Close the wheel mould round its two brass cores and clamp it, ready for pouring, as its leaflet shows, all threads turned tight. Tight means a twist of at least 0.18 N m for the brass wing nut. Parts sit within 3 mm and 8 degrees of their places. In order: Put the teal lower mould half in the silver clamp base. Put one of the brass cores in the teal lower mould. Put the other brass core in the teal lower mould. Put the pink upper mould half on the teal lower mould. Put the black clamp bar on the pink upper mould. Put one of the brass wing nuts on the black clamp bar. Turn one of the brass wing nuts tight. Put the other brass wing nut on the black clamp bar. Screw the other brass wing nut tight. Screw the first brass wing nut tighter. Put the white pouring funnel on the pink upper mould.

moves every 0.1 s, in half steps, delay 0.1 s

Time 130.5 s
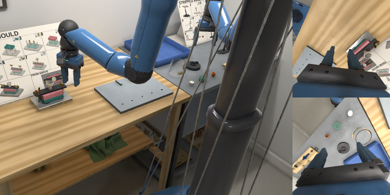C534 R592664628500600500401500484094e608625552 L439675525500600500406500535042e506629483

hold
hold
hold
hold
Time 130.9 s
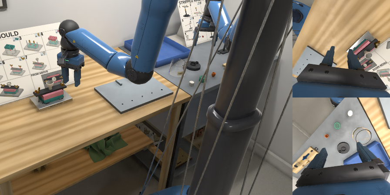C534 R592664628500600500401500484094e608625552 L439675525500600500406500535042e506629483

hold
hold
hold
hold
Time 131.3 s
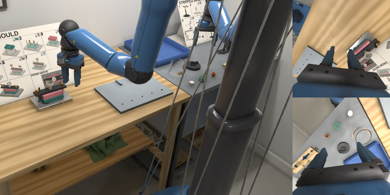C534 R592664628500600500401500484094e608625552 L439675525500600500406500535042e506629483

done
